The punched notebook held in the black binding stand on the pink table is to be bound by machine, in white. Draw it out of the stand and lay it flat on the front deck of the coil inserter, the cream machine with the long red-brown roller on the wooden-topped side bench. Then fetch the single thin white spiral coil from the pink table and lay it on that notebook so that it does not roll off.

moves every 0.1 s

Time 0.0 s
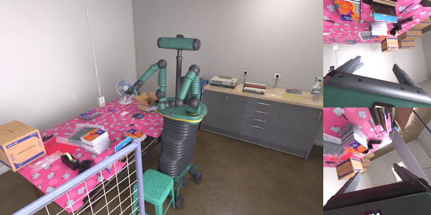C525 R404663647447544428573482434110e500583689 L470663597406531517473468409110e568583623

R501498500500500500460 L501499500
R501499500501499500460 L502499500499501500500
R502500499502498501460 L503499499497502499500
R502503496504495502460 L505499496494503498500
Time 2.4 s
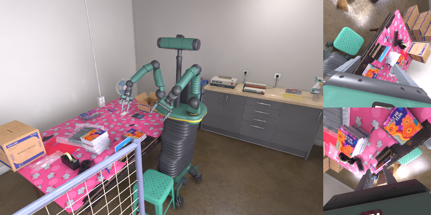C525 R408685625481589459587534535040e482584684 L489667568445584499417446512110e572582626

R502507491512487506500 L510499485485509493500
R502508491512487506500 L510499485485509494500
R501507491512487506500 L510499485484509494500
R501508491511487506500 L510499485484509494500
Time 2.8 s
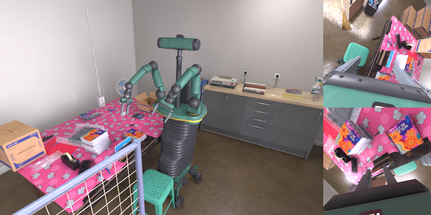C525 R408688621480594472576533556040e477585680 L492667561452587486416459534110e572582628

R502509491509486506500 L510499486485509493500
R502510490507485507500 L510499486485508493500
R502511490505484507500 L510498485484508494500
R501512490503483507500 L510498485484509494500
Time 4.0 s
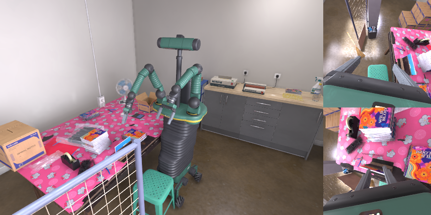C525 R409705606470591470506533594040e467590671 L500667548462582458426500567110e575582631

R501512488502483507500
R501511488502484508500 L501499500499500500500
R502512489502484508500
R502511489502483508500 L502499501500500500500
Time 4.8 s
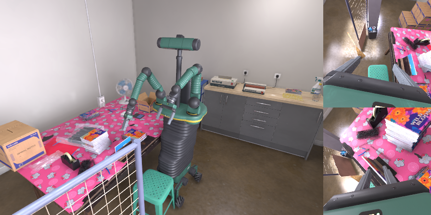C525 R409717596468586461453521586040e462596660 L500667548462582457426500567110e575582631

R502512489502483508500
R502512489503483508500
R502511488503483508500
R501511488502483507500e499511482
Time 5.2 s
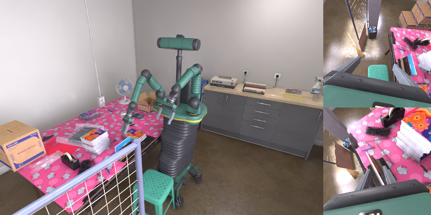C525 R410723591469585456431511572040e461599654 L500667548462582457426500567110e575582632

R501512489502483507500e500512482
R502511490502485507500e500511484
R502509490502487507500e499510486
R502506493502489505500e499508489
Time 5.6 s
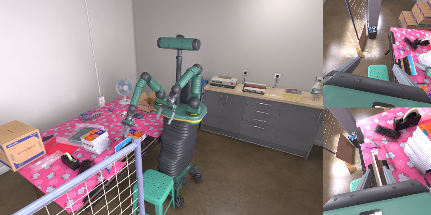C525 R410728586471583453417502555040e461604647 L500667548462582457426500567110e575582632

R502504496501493503500e499506493
R501501498500496502500e500504496
R500500500500499501500
hold
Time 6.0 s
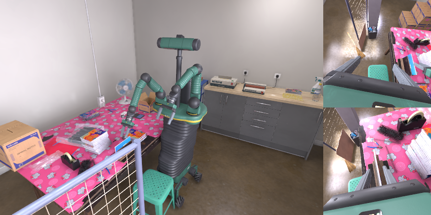C525 R410729585471583452414500551040e461606645 L500667548462582457426500567110e575583632

R501498501
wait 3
R501497501 L502498502
hold
R501498502
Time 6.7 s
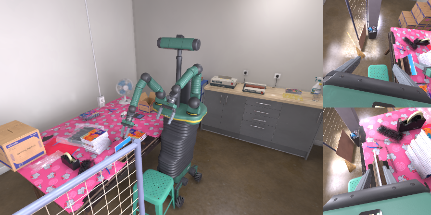C525 R411728585471583452414500551040e462605645 L500667548462582457426500567110e575583632

hold
hold
R500503499
R499508497
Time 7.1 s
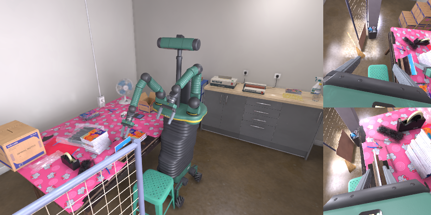C525 R410729585471583452414500551040e461606645 L500667548462582457426500567110e575583632

R497516494
R495521492
R496523494
R498520496500500500500
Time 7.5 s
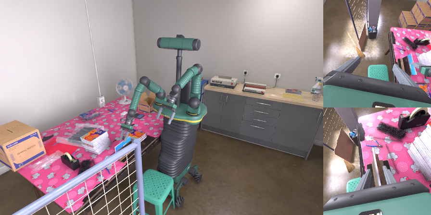C525 R409738582472583452414500551040e459613638 L500667548462582457426500567110e575583632

R500514498 L501498501
R500507499
R500502500
hold
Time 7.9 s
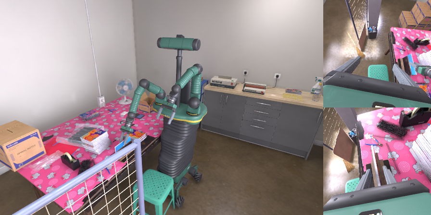C525 R408742581472583452414500551040e458617636 L500667548462582457426500567110e575583632

hold
R501499501500500500460
hold
hold
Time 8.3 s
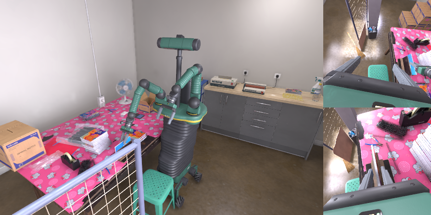C525 R408743581472583452414500551021e458617635 L500667548462582457426500567110e575583632

R501498501
hold
hold
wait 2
R502494503
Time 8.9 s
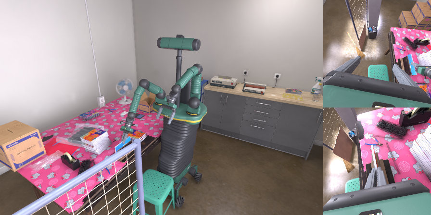C525 R408743581472583452414500551006e458617635 L500667548462582457426500567110e575583632

R503488505
R504479507
R506471510
R508464512
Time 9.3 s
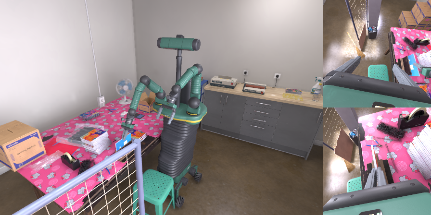C525 R410734585472583452414500551006e460610640 L500667548462582457426500567110e575583632

R509461514
R509459515
R508459515
R509459514
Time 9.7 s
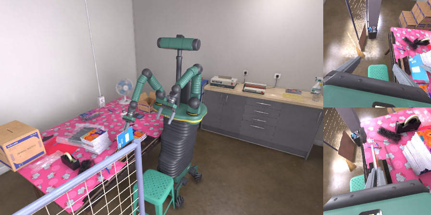C525 R414717591472583452414500551006e463598655 L500667548462582457426500567110e575583632

R509460514499499501500
R510460513499498505500
R511461512500496508500
R512465510501495510500e535484516
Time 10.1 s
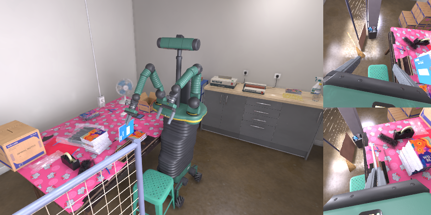C525 R417701596467580451412493548006e471589670 L500667548462582457426500567110e575583632

R511470509501495510500e537488509
R509477505500496508500e529492506
R506484503499497505500e517496506
R502492502e507498503
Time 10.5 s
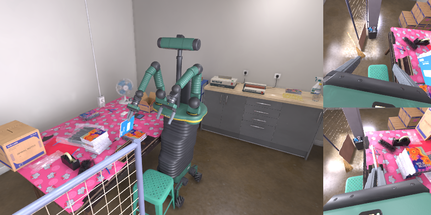C525 R420693598462577449411484543006e483585674 L501667548462582457426500567110e575582632

Re502500500
R500498501500500501500
hold
hold
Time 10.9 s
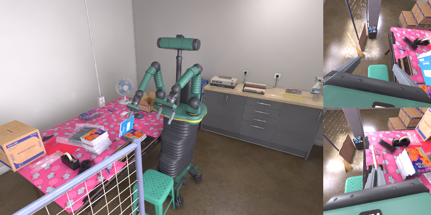C525 R420693598461577449411484543006e484585674 L500667548462582457426500567110e575583632

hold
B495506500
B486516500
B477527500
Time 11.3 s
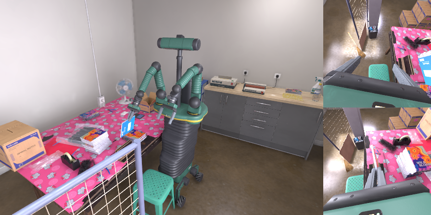C525 R424694599462577449411485543006e488585674 L504667549463582457426501567110e579583632

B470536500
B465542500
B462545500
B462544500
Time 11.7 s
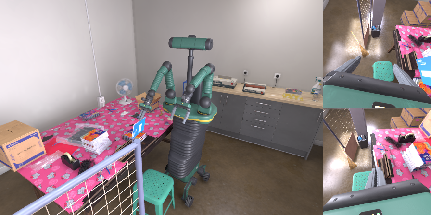C525 R451692600461577449411483543000e511585676 L532666549462582457425500567110e603583633

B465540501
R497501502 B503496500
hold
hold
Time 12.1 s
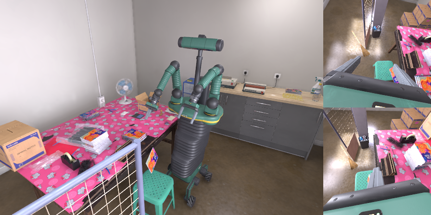C525 R458691599460576449411482543000e517585675 L538666548460581457425498567110e609583634

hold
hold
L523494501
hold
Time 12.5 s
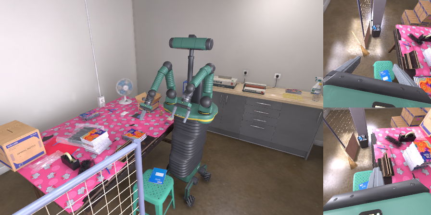C525 R451693602462576448411484543000e515585676 L531666552462582457425501567110e606583634

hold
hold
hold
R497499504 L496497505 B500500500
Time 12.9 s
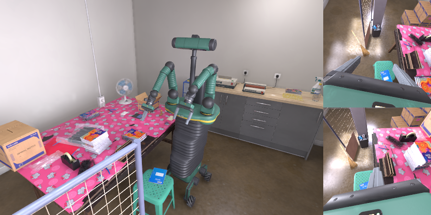C525 R453693599461577449411483543000e517585675 L533667548462582458426500567110e608583633

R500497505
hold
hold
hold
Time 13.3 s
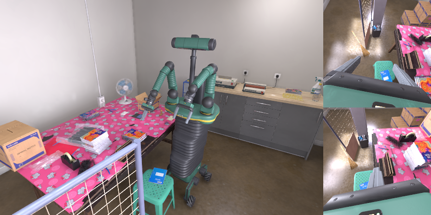C525 R453693600461576449411484543000e517585675 L533666549462582457425500567110e608583633

hold
L501499501 B498503498
B495508495
B490514491
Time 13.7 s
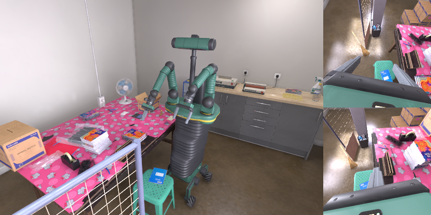C525 R454693601461577449411484544000e519585676 L533667550462582457426500567110e609583633

B486521487
B482528484
B478534480
B474539476
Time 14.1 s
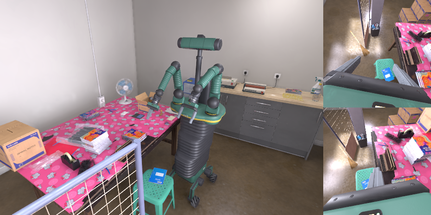C525 R467693606458577451414484549000e533585678 L543667551459582460430500571110e622583630

B472544473
B469548471
B467551469
B465554467
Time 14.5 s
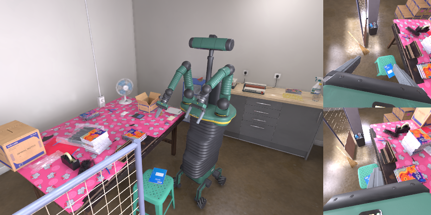C525 R487693614454576455419484556000e558585679 L558667552456582464437500578110e642583624

B464557466
B463559465
B462559465
B462558465
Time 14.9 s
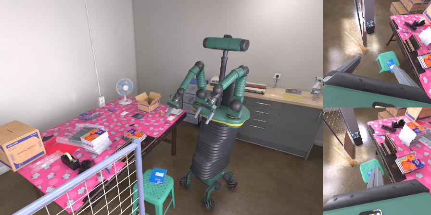C525 R512693621449576460425484565000e589585677 L576667551452582469446500584110e667583614

B463557465
B465556466
B466553468
B468550470
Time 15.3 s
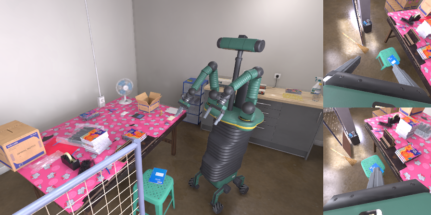C525 R536693624445576466433484572000e619585673 L593667549449582474455500589110e690583602

B471546472
B474541475
B477536478
B480530482
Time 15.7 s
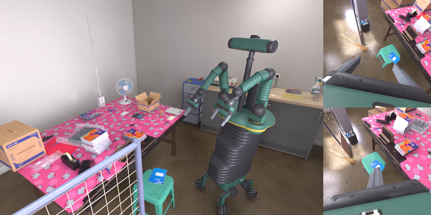C525 R554692625443576470438483577000e641585667 L604667545447582478461500592110e706583591

B484524486
B488518489
B492511493
B497505497
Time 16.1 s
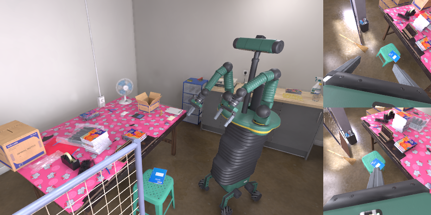C525 R561692625442576472440483579000e651585664 L609667544446582479464500593110e713583586

hold
hold
hold
hold
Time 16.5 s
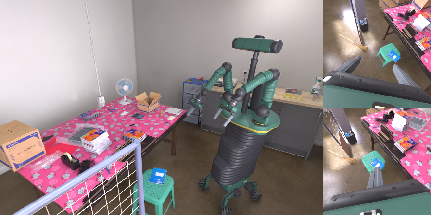C525 R559693626442577472440484579000e651585664 L608667545447582479464500593110e713583585

hold
hold
hold
hold
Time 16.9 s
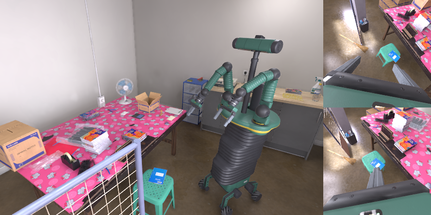C525 R560693625442576472440484579000e651585664 L608667544446582479464500593110e713583585

hold
hold
hold
R501501500 L501501500
R501505500e500506500 L501505500e500506500
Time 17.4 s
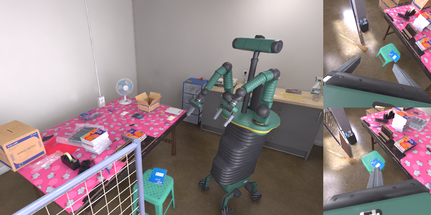C525 R560693626442577472440484578000e651585664 L608667544446582479464500593110e713583585

R501509500e501511501 L501509500e500511500
R501512501e501514501 L501511501e501515500
R501514500e500516500 L501513501e500516500
R501517500e500519500 L501517501e500519500
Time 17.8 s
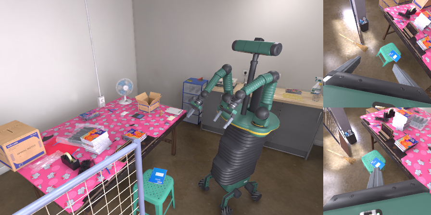C525 R560698626442576472440484579000e651590664 L608672544446582479464500593110e713588585

R501520500e499521499 L501521500e499521500
R501524500e498522497 L501524500e498521499
R501525500e497522495 L501525500e498521499
R501523501e498522496 L501522501e499521500
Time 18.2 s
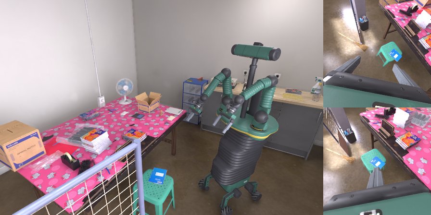C525 R560709625442576472440484579000e650600663 L608683544447582479464500593110e712597585

R502520501e500521499 L501519501e500521500
R502520501e500521499 L501519501e500521500
R501520501e499521499 L501520500e499521500
R501519500e500521501 L501519500e500521500
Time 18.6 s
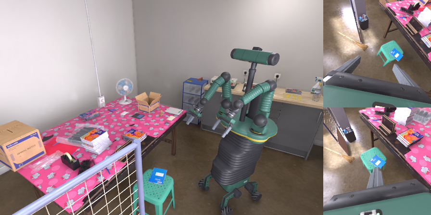C525 R560718626442576472440484578000e650609662 L608692544446582479464500593110e712606585

R501519500e500521501 L501519500e500521500
R501520500e500521499 L501519501e500521500
R501519500e500521500 L501519501e500521500
R501520500e500521500 L501520500e500521499
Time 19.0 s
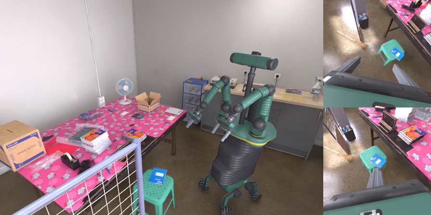C525 R560727625442576472440484578000e650618663 L608701545446582479464500593110e712615585

R501520501e500521500 L501520500e500521500
R501519500e500521500 L501519500e500521500
R501520500e500521499 L501520500e500521500
R501520501e500521500 L501520501e500521500
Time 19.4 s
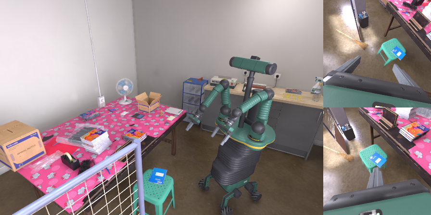C525 R560736625442576472440484579000e650627662 L608710544446582479464500593110e712624585

R501519501e500521501 L501519500e500521500
R501518500e500521501 L501518500e500521500
R501519500e500521500 L501519501e500521500
R501521500e499522499 L501521501e499521500
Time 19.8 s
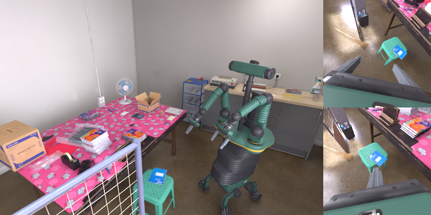C525 R560745626442576472440484579000e650636663 L608719544446582479464500593110e712633585

R501521500e499522499 L501520500e499521500
R501519500e500521500 L501519500e500521500
R501520500e500521499 L501520501e500521499
R501520501e500521500 L501520501e500521500
